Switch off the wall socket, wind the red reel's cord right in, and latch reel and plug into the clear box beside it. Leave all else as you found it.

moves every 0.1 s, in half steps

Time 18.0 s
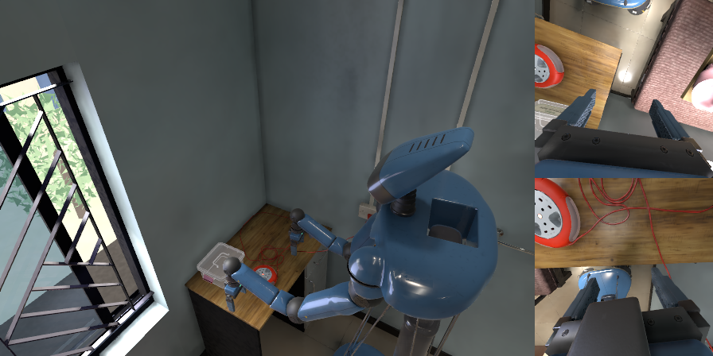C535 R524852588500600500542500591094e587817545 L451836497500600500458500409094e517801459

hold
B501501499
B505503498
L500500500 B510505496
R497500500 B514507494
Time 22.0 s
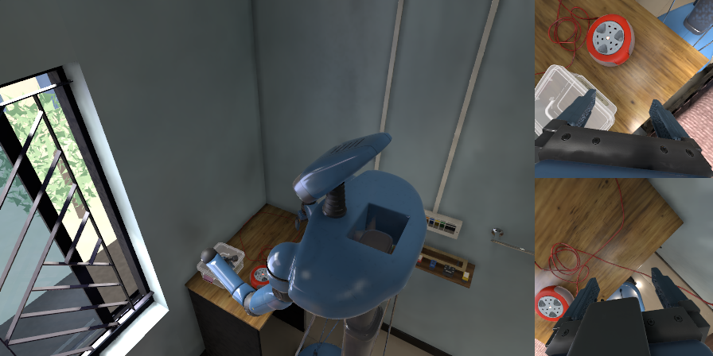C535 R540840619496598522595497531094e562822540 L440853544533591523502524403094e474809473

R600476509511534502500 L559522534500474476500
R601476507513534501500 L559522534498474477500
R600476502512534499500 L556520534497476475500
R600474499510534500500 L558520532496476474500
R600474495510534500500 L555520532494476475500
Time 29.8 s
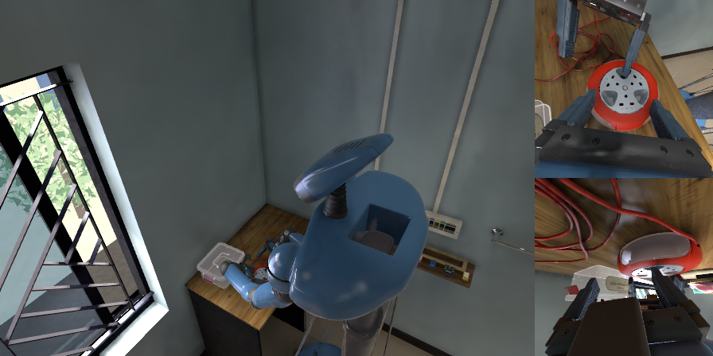C535 R474873581431568474545512411094e562823534 L470875562560572536551500414094e478807480

R506516488
R511508475
R505504459
R494504447500500497500
R473504453
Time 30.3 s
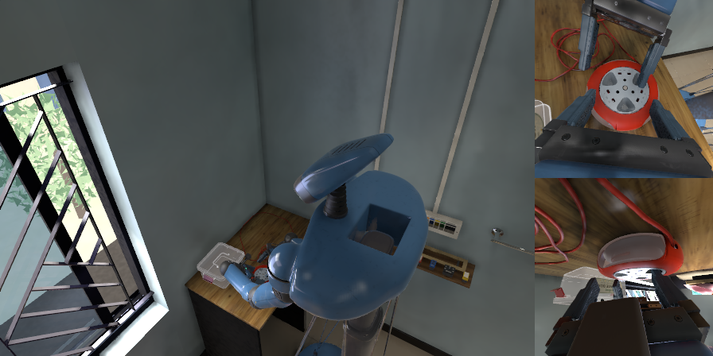C535 R475874571431568475545512411094e566823528 L470875562560572536551500414094e478806480

R456504465
R445504485
R440504506
R447504528
R459504546
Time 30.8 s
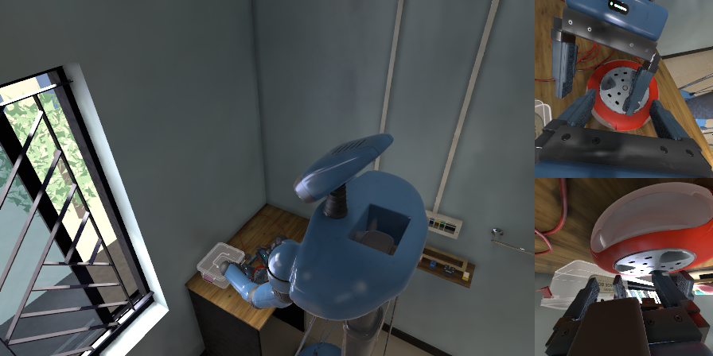C535 R461875571432568475545512411094e561823533 L470875562559572536551500414094e478807480

R480504558
R500502562
R521502554
R539504541
R551504520
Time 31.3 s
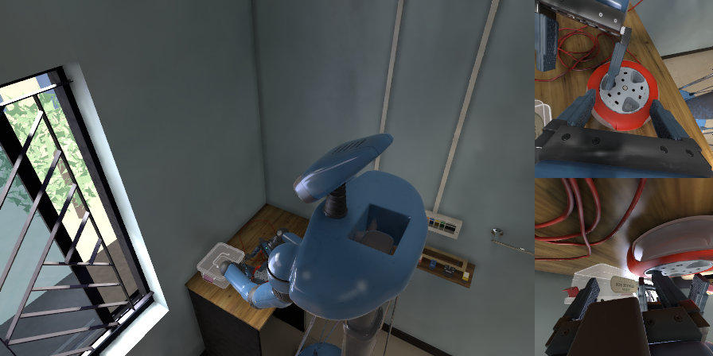C535 R466874584431568475545512411094e556822539 L470875562560572536551500414094e478807480

R554504500500500500500
R545504477
R534504461
R516504450
R495504445
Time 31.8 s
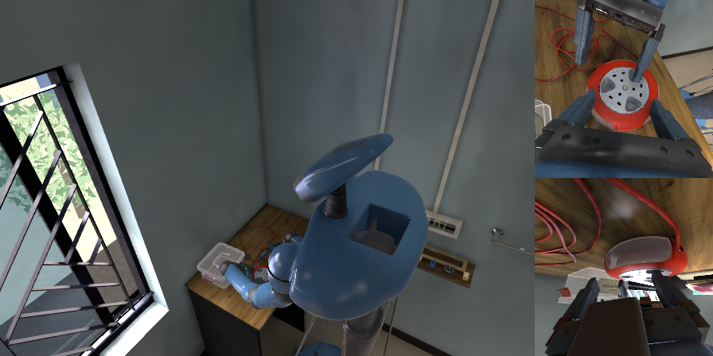C535 R476874574431568475544512411094e565823529 L470875562560572536551500414094e478806480

R471504452
R454504467
R445504485
R442504505
R447504528
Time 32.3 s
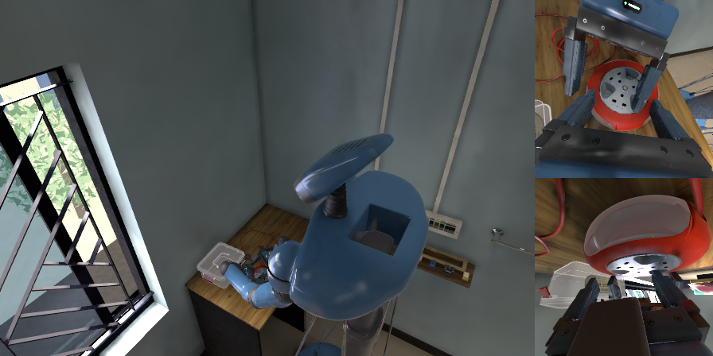C535 R464875569431568475545512411094e563823530 L470875562559572536551500414094e478806480

R458504547
R479504560
R500502562
R523502553
R539504541
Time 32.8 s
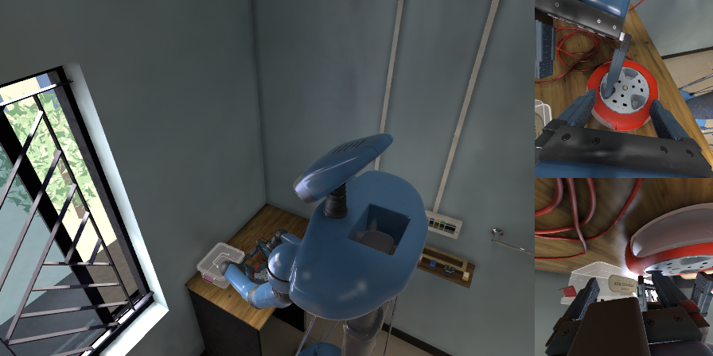C535 R463874582431568474545512411094e556822539 L470875562560572536551500414094e478807480

R551506520
R554506500
R548504478
R535504460
R516504450
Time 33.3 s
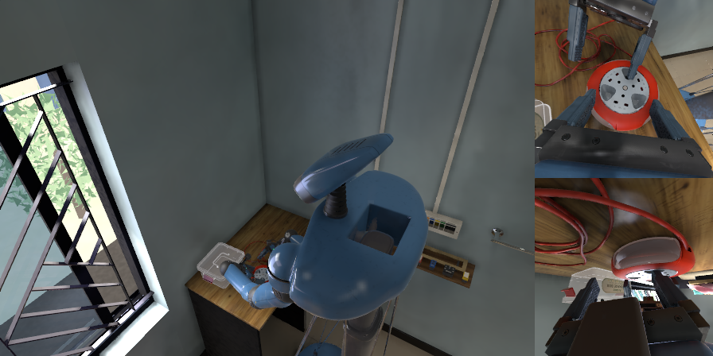C535 R476874577431568475544512411094e563823531 L470875562560572536551500414094e478806480

R493504446
R472504451
R456506465
R444506484
R440504506
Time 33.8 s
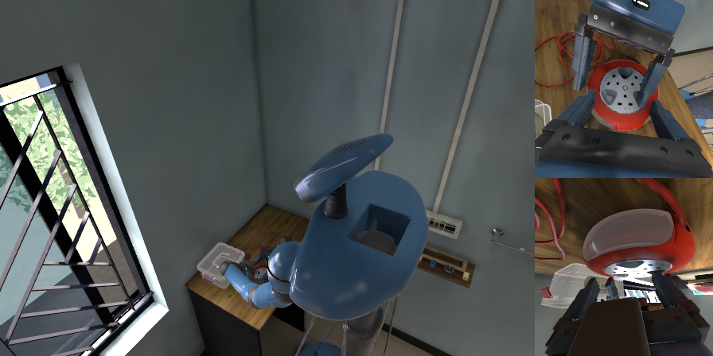C535 R466875568431568475545512411094e565823529 L470875562559572536551500414094e478806480

R447502528
R458502547 L503526498
R479502557
R500502562
R522504555
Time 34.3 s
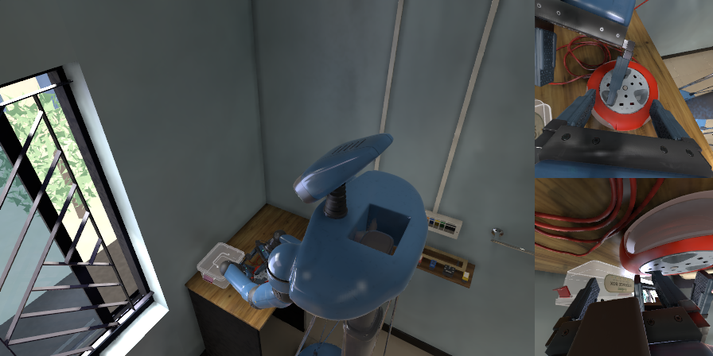C535 R461874580431568474545512411094e556822538 L470875562559572536551500414094e478807480

R540504542
R551506520
R553504499
R548504478
R535504460
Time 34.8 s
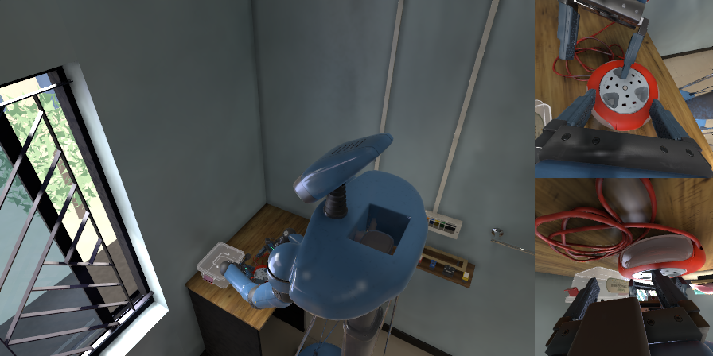C535 R474874581431568475544512411094e561823534 L470875562560572536551500414094e478807480

R517506448
R496506444
R474506447
R456506460
R452506478
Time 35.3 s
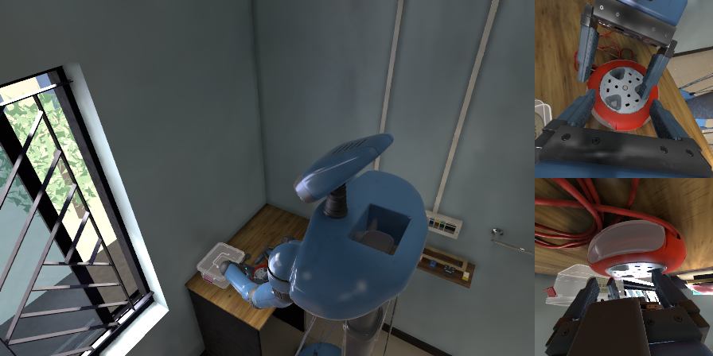C535 R470874568431568475545512411094e566823527 L470875562559572536551500414094e478806480

R457506494
R472506503
R488502504
hold
hold
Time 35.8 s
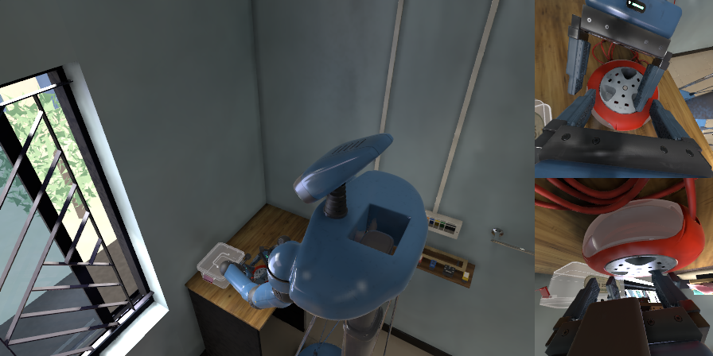C535 R466875568431568475545512411094e564823530 L470875562559572536551500414094e478807480

hold
hold
hold
hold
hold
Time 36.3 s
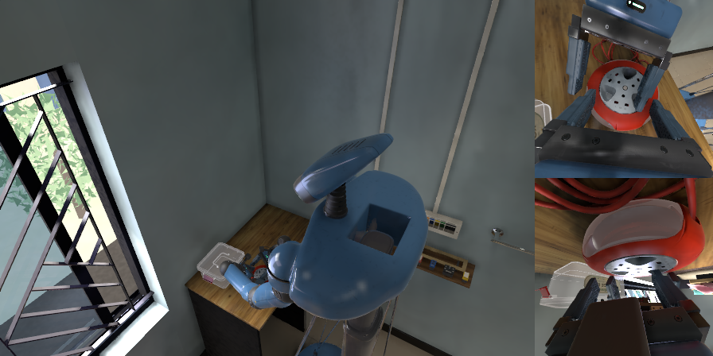C535 R466874568431568475545512411094e564823530 L470875562559572536551500414094e478807480

hold
hold
R499478506
R507452513502500499500
R532444524510498493500
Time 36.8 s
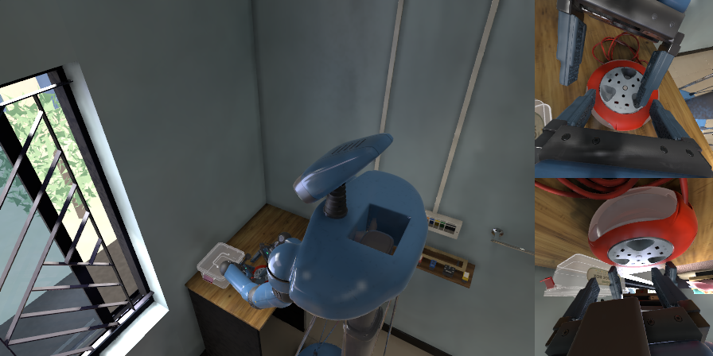C535 R468867569432569476545513412094e565823529 L470875562560572536551500414094e478807480

R558450537517498486500
R578460547523496481500
R589468552526496479500
R591472555528496477500
R591472555530496476500
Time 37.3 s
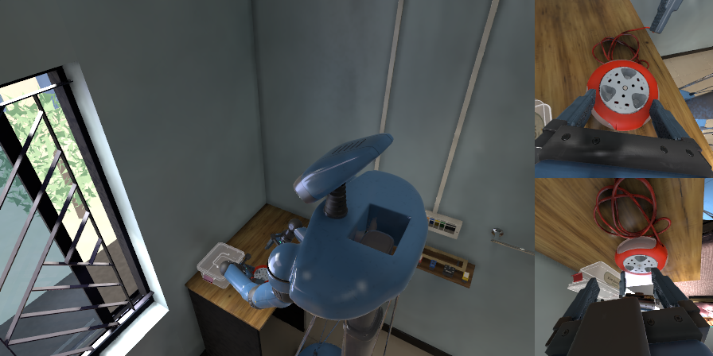C535 R491856582446584492551525418094e569823524 L470875562559572536551500414094e478806480

R593472554529496475500
R593470554529496475500
R594470553527494476500
R598472551525494477500
R598472548525496477500
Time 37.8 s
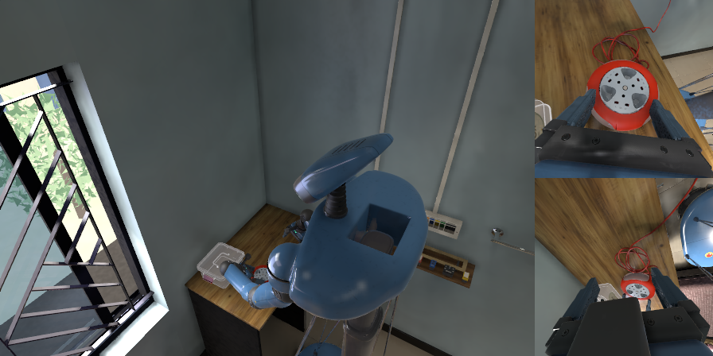C535 R518847595465593513561534428094e570823521 L470875562559572536551500414094e478807480

R599470545523496476462
R598470541520494476500
R600470537519494474500
R603472534517496476500
R603472530513496476500
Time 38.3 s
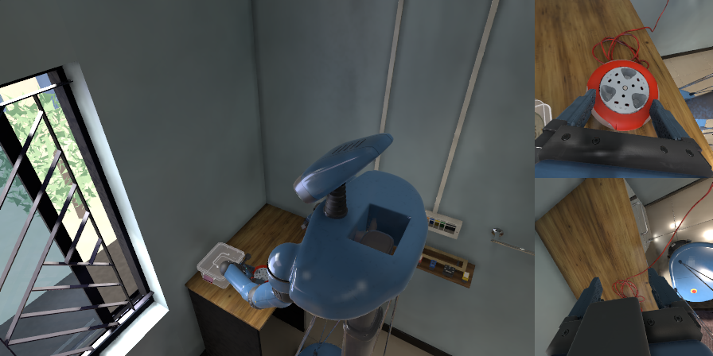C535 R546838604483594529570532437075e569823519 L470875562559572536551500414094e478807480

R603472527513496476500
R605472526510496476500
R606472520507498475500
R606472518507498475500
R607474515505498477500
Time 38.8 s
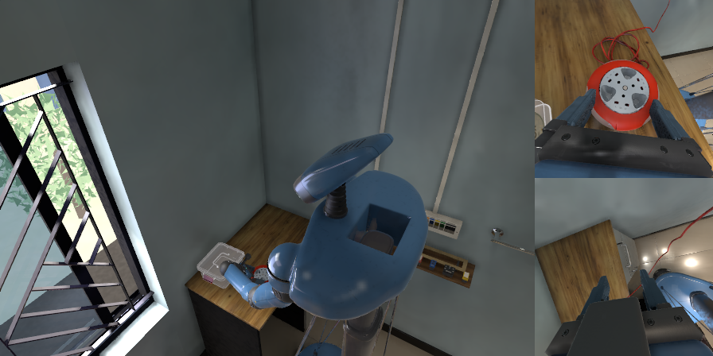C535 R575830608502593537578522441056e567823523 L470875562559572536551500414094e478807480

R605474513504496478500
R605472513503496476500
R607472512503498476500
R607472512504498478500
R607474515504498478500
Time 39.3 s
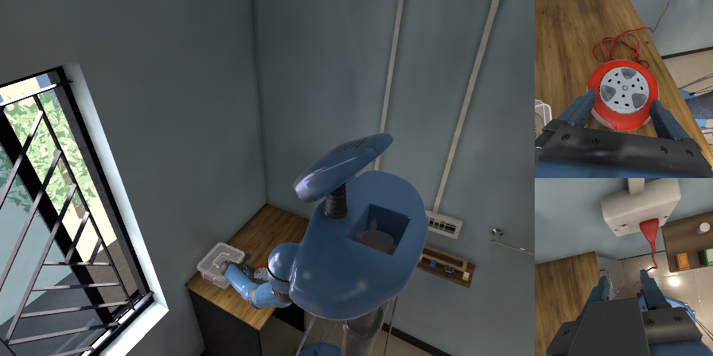C535 R604822610518590540582508444056e569823531 L470875562559572536551500414094e478807480

R602480515502498479500
R594492518502498482500
R572516525501498487500
R547536531
R528538532
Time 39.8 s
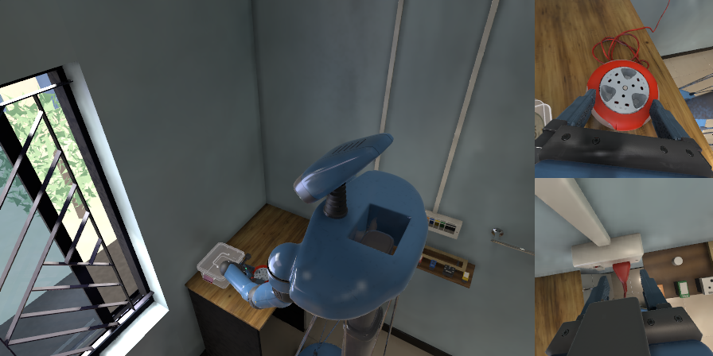C535 R625825615527587542584500445056e574822537 L470875562559572536551500414094e478807480

R517528527500500497500
R507514517
hold
R496502505
R496502505500500500460
R496502505500500500460
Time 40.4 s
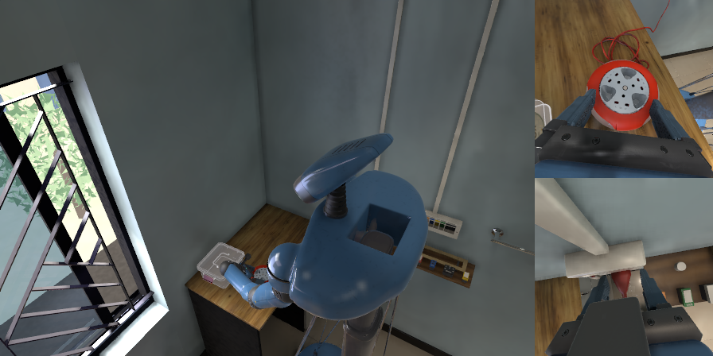C535 R626827618528586542584500445056e574822538 L470875562559572536551500414094e478806480

R498500504499500498460
hold
R497500502500500500460
R501500502500502500490
R501500502499502498490
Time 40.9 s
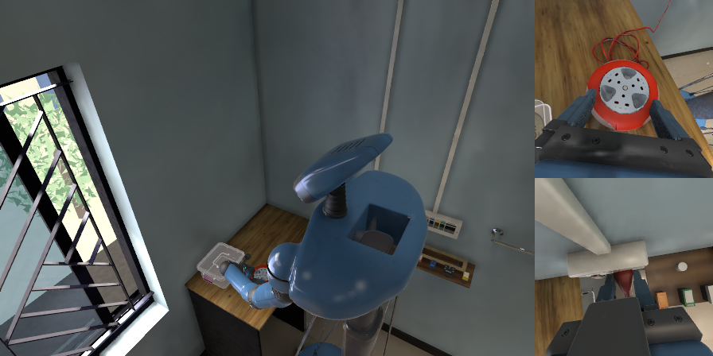C535 R626827618527586542584500446034e574822538 L470875562560572536551500414094e478807479

R501500502499502498490
hold
hold
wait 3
R493502487
R484502474
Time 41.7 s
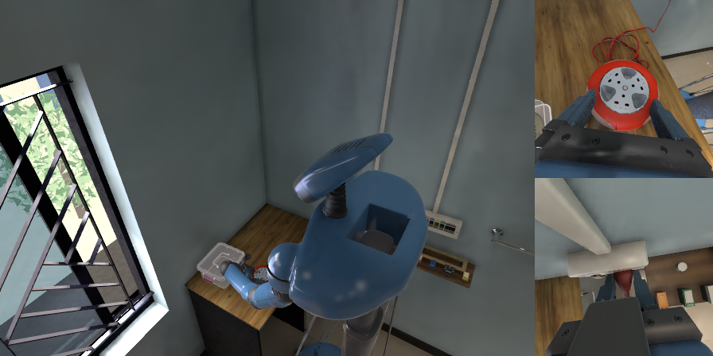C535 R626827618528586543584500446034e574822538 L470875562560572536551500414094e478807479

R475500461
R467498457
R463494472500498500500
R456488500506492498500
R439476531510484497500
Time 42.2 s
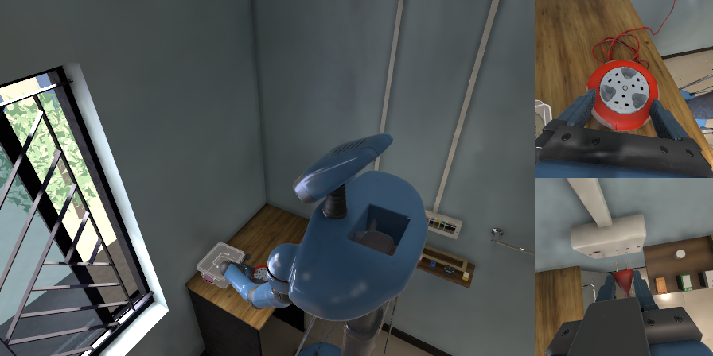C535 R618826611528585545585500447034e569823530 L470875562560572536551500414094e478806480

R422464556515478497500
R412456566518474494500
R409456565518472494500
R409456565519472496500
R412456566519474496500
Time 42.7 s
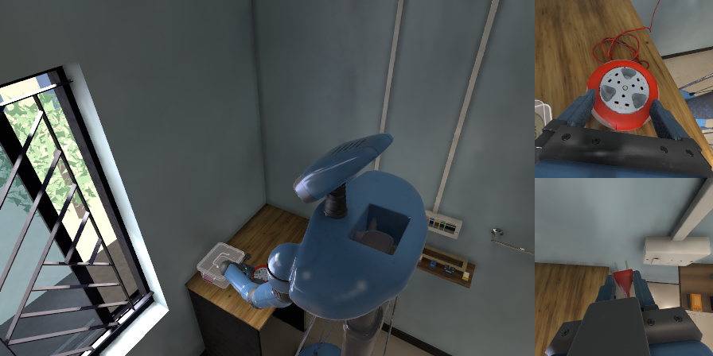C535 R595814626518575563595503469034e568823532 L470875562560572536551500414094e478806480

R412452566519474496500
R411450564519474496500
R413446560519476496500
R415440556519478496500
R416436551520478498500
